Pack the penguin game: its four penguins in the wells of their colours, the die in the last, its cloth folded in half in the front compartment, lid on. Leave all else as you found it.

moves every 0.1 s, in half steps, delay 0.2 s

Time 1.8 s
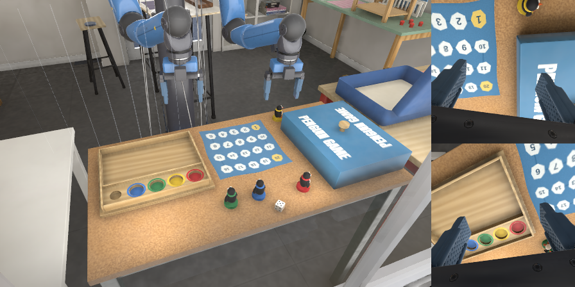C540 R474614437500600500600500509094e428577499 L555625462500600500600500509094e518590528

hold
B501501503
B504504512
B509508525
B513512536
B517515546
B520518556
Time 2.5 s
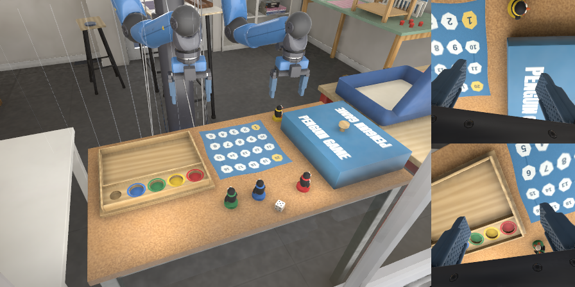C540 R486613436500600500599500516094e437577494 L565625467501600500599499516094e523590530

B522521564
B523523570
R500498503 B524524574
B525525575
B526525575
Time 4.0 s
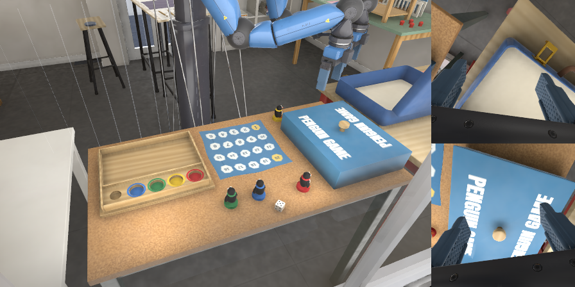C540 R595614464500600500570500572094e520577482 L641626536500600500570500572094e568590562

hold
hold
hold
R487514510499492498468
R467528519498482495500
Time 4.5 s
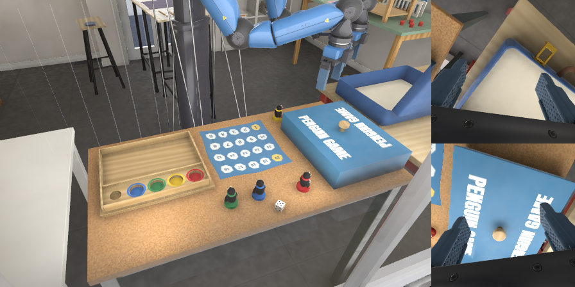C540 R594614464500600500570500572094e519577482 L640625536500600500570500572094e568590562

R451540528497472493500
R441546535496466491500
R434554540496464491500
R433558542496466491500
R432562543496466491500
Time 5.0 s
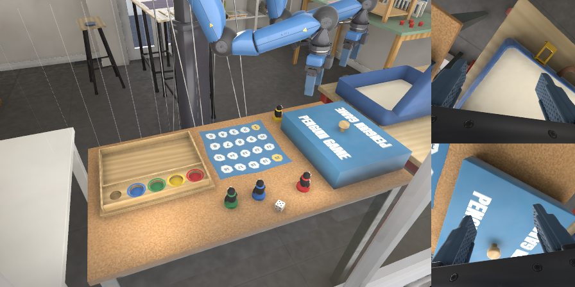C540 R579627473508600498545498589062e501588487 L640625536500600500570500572094e568590562

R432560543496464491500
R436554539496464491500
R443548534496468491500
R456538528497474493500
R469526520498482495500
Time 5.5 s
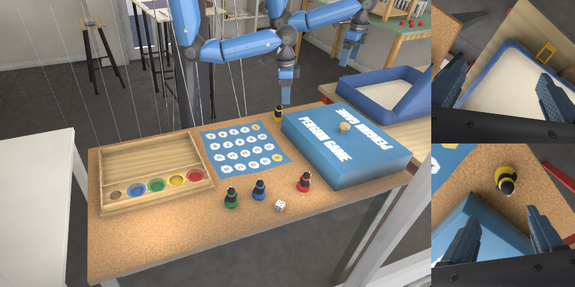C540 R563641483517599498517499599062e474593493 L640625536500600500570500572094e568590562

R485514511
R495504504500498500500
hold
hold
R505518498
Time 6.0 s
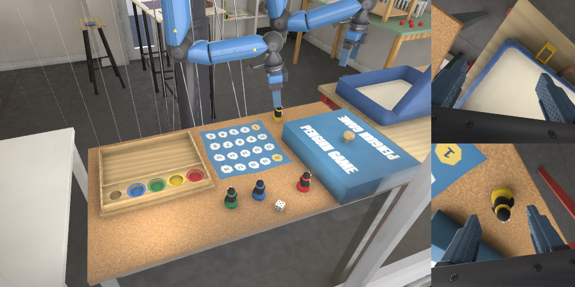C540 R558644486520598498508500600062e467593493 L640625536500600500570500572094e568590562

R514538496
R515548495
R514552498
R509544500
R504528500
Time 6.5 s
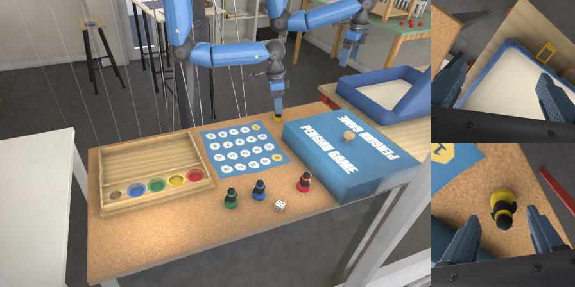C540 R562655485519598498509500600062e471593493 L640625536500600500570500572094e568590562

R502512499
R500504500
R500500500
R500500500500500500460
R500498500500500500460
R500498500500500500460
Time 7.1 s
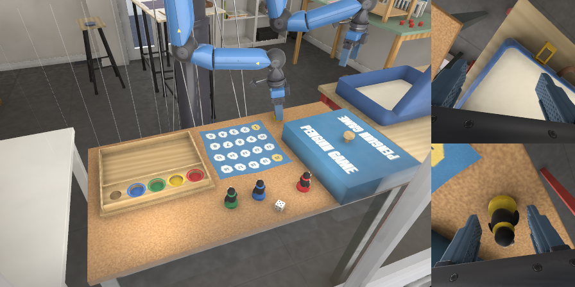C540 R562659485519598498509500600062e472593493 L640625536500600500570500572094e568590562

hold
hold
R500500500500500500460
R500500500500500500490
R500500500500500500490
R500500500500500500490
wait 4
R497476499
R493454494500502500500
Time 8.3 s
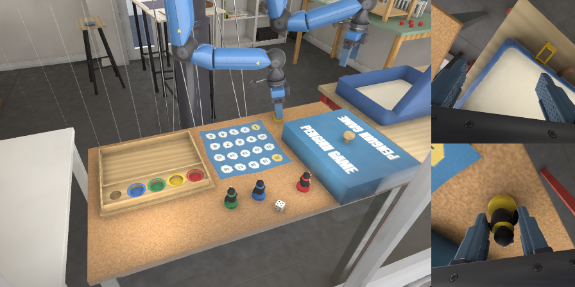C540 R562658485519598498509500600040e472593493 L640625536500600500570500572094e568590562

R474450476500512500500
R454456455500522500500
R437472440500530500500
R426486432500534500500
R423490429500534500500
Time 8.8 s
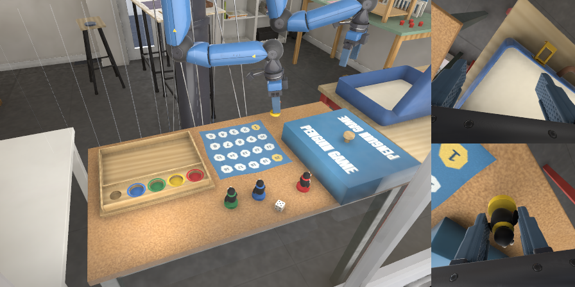C540 R555648478520598496520500598040e463593494 L640625536500600500570500572094e568590562

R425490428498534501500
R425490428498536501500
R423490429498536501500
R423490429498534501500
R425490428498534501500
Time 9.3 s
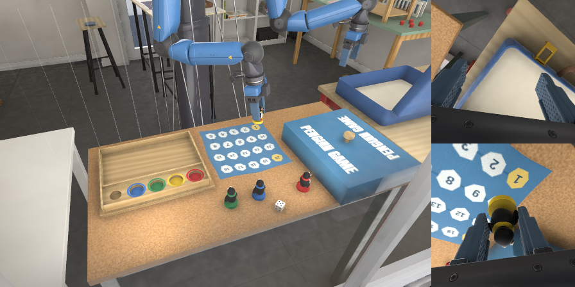C540 R532644456517598490554499584040e453591503 L640625536500600500570500572094e568590562

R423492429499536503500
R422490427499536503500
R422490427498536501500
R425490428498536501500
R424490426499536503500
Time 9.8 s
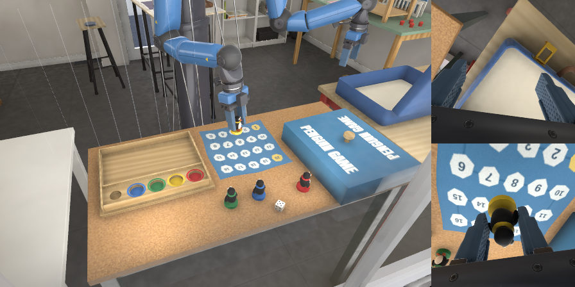C540 R513642439513598486576499565040e457591510 L640625536500600500570500572094e568590562

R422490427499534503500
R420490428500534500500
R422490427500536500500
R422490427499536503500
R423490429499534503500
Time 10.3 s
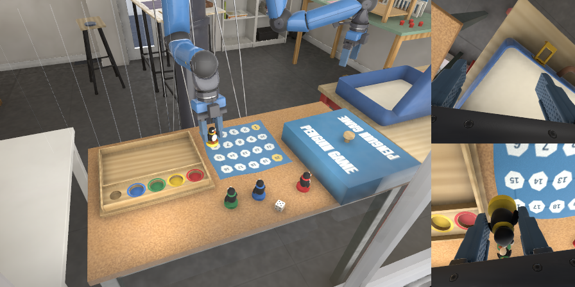C540 R492639419509598482593498536040e466593505 L640625536500600500570500572094e568590562

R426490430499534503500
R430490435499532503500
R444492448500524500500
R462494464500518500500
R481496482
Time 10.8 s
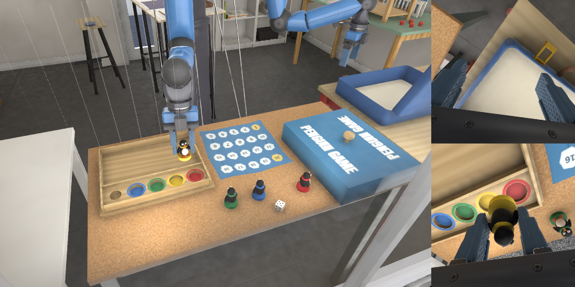C540 R471637400502598481600499504040e469593490 L640625536500600500570500572094e568590562

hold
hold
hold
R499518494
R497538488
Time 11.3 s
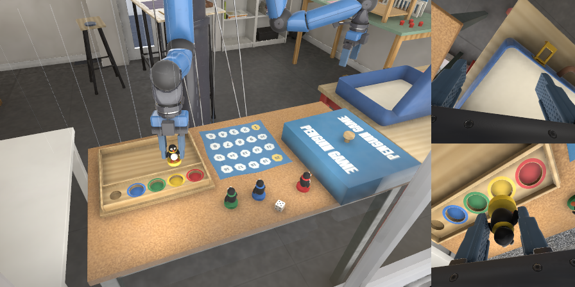C540 R469636398500598480600500500040e469593488 L640625536500600500570500572094e568590562

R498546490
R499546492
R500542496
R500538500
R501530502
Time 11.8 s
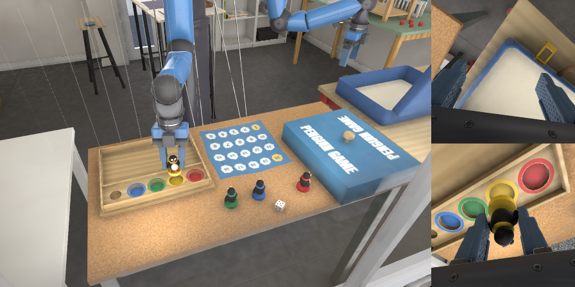C540 R468648395500598481600500500040e469593486 L640625536500600500570500572094e568590562

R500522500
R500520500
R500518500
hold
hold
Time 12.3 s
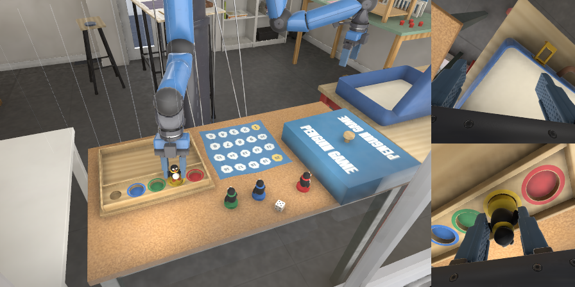C540 R469655395500598481600500500040e469593486 L640625536500600500570500572094e568590562

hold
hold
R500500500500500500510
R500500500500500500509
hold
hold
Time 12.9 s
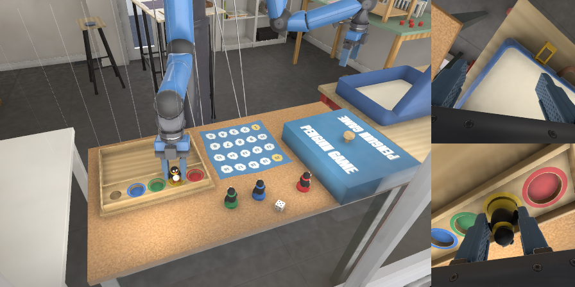C540 R469655395500598480600500500047e469593486 L640625536500600500570500572094e568590562

R498488501
R498466501
R504440500
R513418501
R535424500500494500513
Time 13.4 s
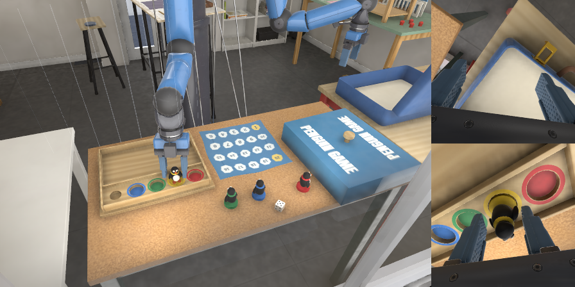C540 R469648395500598480600500500049e469593487 L640625536500600500570500572094e568590562

R567450499500484500500
R593476498500476500500
R601492497500476500500
R601498497500476500500
R602500499502476499500
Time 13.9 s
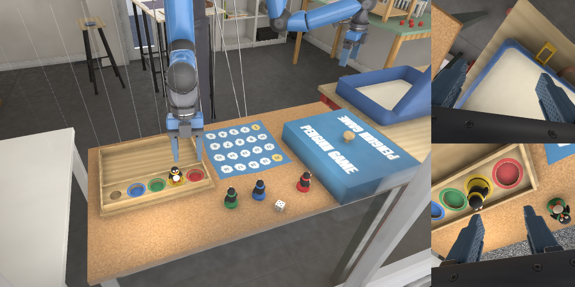C540 R485636395503598480599500513062e471593484 L640625536500600500570500572094e568590562

R602500499501476497500
R600500500499476498500
R602500499499476498500
R602502499500476500500
R602506499500478500500
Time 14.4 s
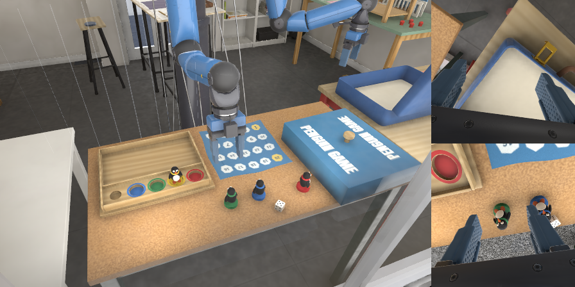C540 R513636395507598481594500535062e477591477 L640625536500600500570500572094e568590562

R600512500499478498500
R600514500499478498500
R600516500502476499500
R597520501502476499500
R592522501499476498500
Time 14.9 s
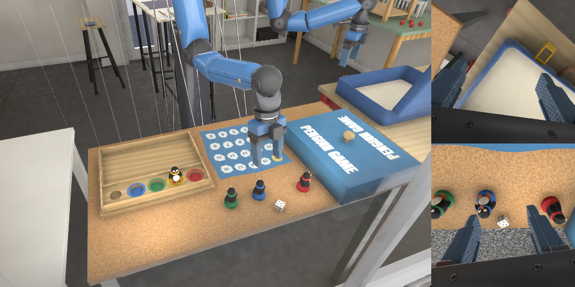C540 R544639395511598484583500556062e489587467 L640625536500600500570500572094e568590562

R578518498499480498500
R556514499499486498500
R533508501499492498500
R513502501
hold
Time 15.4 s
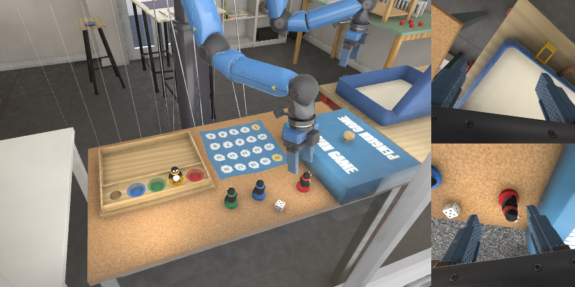C540 R563644395513598485573500569062e500582461 L640625536500600500570500572094e568590562

hold
hold
R504518494
R509538490
R510550489
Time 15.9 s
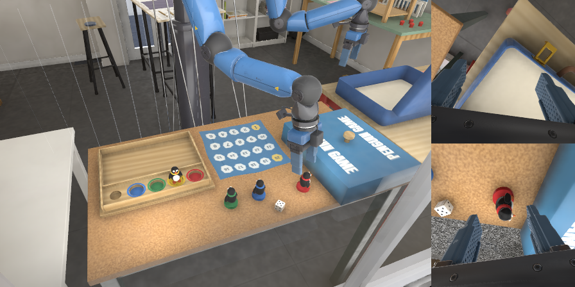C540 R563644395514598485573500569062e500581461 L640625536500600500570500572094e568590562

R511552491
R508542492
R505528496500500500500
R501512497
hold
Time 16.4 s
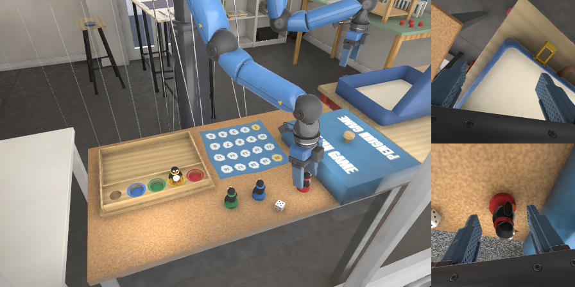C540 R566657392514598486573500569062e505577456 L640625536500600500570500572094e568590562

hold
R501500502500500500460
R500500500500500500460
R500500500500500500460
hold
R500498500500500500460
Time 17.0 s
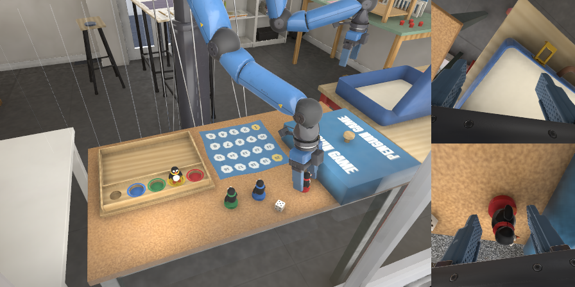C540 R566658392514598486573500569058e505577456 L640625536500600500570500572094e568590562

R498498501500500500464
hold
R500500500
hold
hold
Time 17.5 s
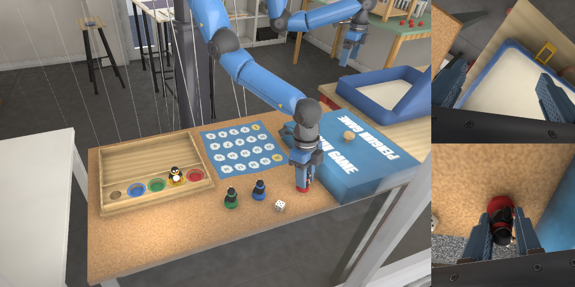C540 R566658392514598486573500569030e505577456 L640625536500600500570500572094e568590562

hold
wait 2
R498474501
R498448501
R492426501
R484416503500502500500
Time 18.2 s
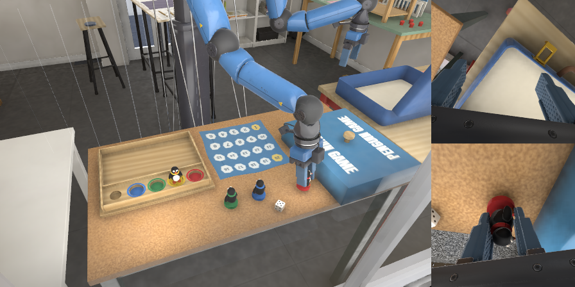C540 R566653392514598486573500569030e504579457 L640625536500600500570500572094e568590562

R467438506501514502500
R450468507501528502500
R437486506500536500500
R429494507500536500500
R430496509500536500500
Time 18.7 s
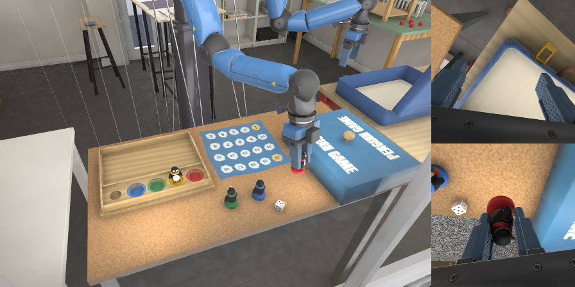C540 R553639394511598483586500552030e496584463 L640625536500600500570500572094e568590562

R428498510501536502500
R428498510501534502500
R429496507500534500500
R430496509500536500500
R428498510501536502500
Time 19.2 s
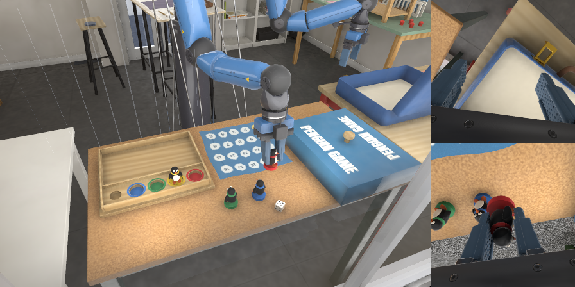C540 R533638396504598481598500520030e485589471 L640625536500600500570500572094e568590562

R428498510501536502500
R430496509500534500500
R430496509500534500500
R428496510501536502500
R428496510501536502500
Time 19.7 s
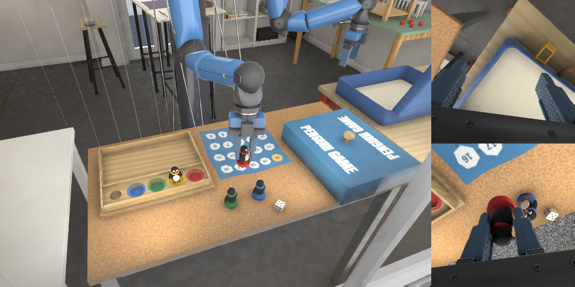C540 R516637398499598481599499490030e478592478 L640625536500600500570500572094e568590562

R428496510498534501500
R429498512498534501500
R431496511501536502500
R432496510501534502500
R436496509500532500500
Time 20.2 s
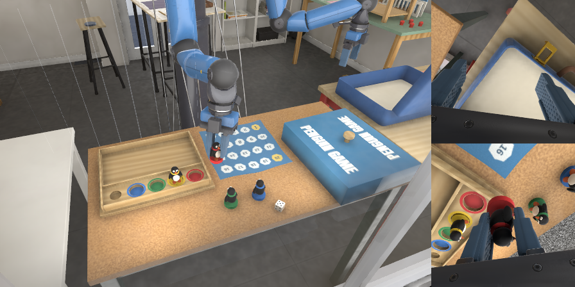C540 R494636401491598483589500454030e472593485 L640625536500600500570500572094e568590562

R449498507500526500500
R465498505501516502500
R484498503501508502500
hold
hold
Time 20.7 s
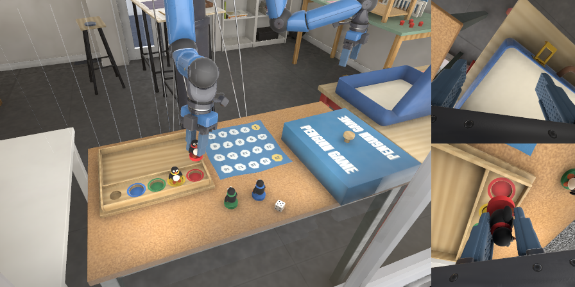C540 R484636403488598485580501439030e471593487 L640625536500600500570500572094e568590562

R498520496
R496540491
R493546490
R496546491
R498544495
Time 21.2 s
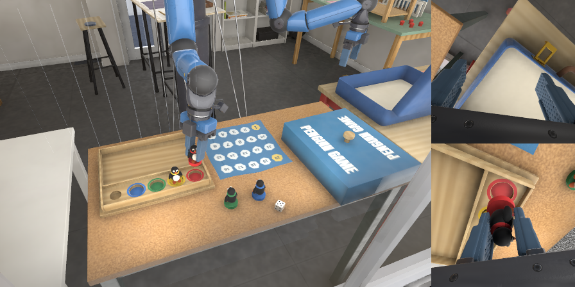C540 R483644401488598485579501439030e471593487 L640625536500600500570500572094e568590562

R499540498
R500532500
R501524502
R501518502
R500516500
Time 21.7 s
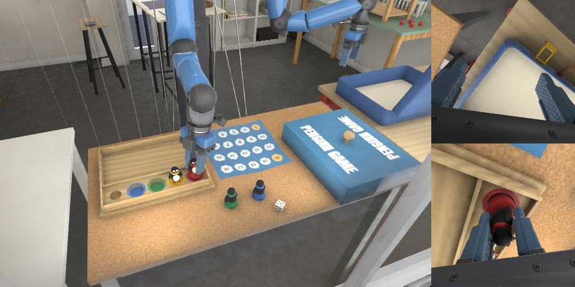C540 R483654400488598485580501439030e471593487 L640625536500600500570500572094e568590562

R498510501
hold
hold
R500500500500500500510
R500500500500500500509
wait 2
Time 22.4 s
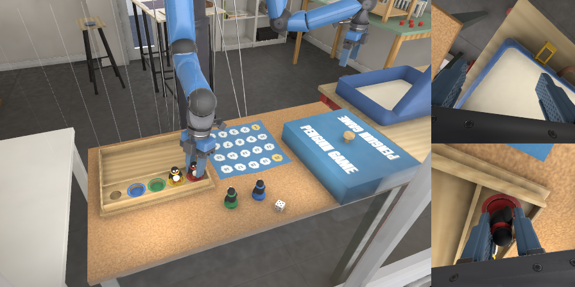C540 R483655400488598485580501439030e471593487 L640625536500600500570500572094e568590562

hold
hold
R500494500
R500474500
R502450499500500500523
